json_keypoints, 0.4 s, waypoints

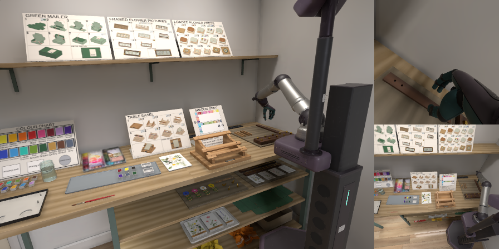R 675 -319 112, 0 -1 -100, 0 -100 1, 36, tips 15 21 124, 24 72 126, 6 72 125, -10 41 66, -21 39 60. Base. Camera -626 992 580, 88 -38 -27, -40 -91 -4
{"arm": {"points": [675.1, -318.0, 232.0, 674.5, -290.8, 111.8, 674.5, -346.7, 112.2], "thumb": [14.8, 21.2, 124.2], "index": [23.7, 72.1, 125.7], "middle": [6.1, 72.2, 125.3], "ring": [-9.9, 40.6, 66.3], "little": [-21.5, 38.7, 59.6]}, "base": [0.0, 0.0, 0.000]}

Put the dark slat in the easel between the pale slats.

{"arm": {"points": [677.6, -330.0, 143.7, 678.4, -302.0, 23.8, 677.1, -357.7, 23.7], "thumb": [14.6, 21.0, 124.2], "middle": [6.0, 72.3, 125.2], "ring": [-9.9, 40.7, 66.3], "little": [-21.2, 38.7, 59.6]}, "base": [0.0, 0.1, 0.000]}
